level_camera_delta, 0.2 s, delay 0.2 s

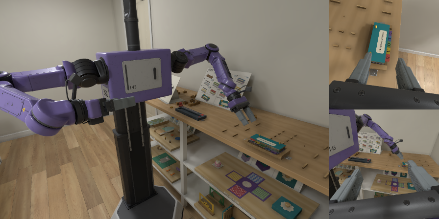R -144 178 558, 72 7 69, 68 -23 -69, 94. L 398 387 819, 38 72 -58, -83 0 -55, 52. Base. Camera 505, -2 35 94, 100 5 0

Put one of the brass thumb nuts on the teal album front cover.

R500500500 L500500500 B473500500
